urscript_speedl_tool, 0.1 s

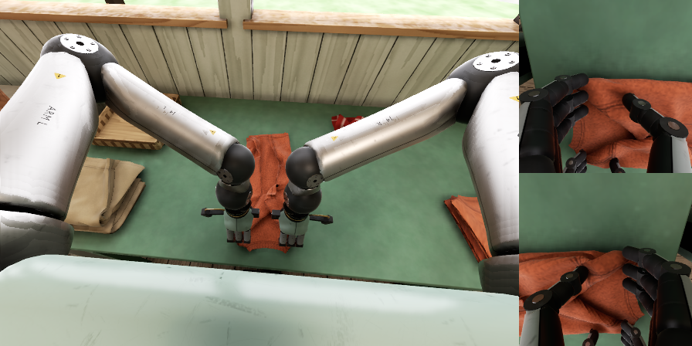R 89 609 183, 0 100 -1, -6 -1 -100, 42, tips 0 -30 145, 23 29 147, 0 29 147, -23 29 147. L -55 611 195, -1 100 0, 6 0 100, 42, tips 0 30 144, 23 -29 146, 0 -29 146, -23 -29 147. Base. Head 5 57. Camera 647, 0 84 54, 100 0 0

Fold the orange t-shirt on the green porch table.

speedl(in_tool([0.001, 0.000, 0.025, 0.00, 0.00, 0.00]), a=5) # right
rq_move(172) # right
set_thumb([0.000, 0.000, 0.000]) # right
set_index([0.000, 0.000, 0.000]) # right
set_middle([0.000, 0.000, 0.000]) # right
set_ring([0.000, 0.000, 0.000]) # right
speedl(in_tool([0.001, -0.001, 0.019, 0.00, -0.04, 0.00]), a=5) # left
rq_move(171) # left
set_thumb([0.000, 0.000, 0.000]) # left
set_index([0.000, 0.000, 0.000]) # left
set_middle([0.000, 0.000, 0.000]) # left
set_ring([0.000, 0.000, 0.000]) # left
set_base([0.000, 0.000, 0.00])
set_head([0.00, 0.00])
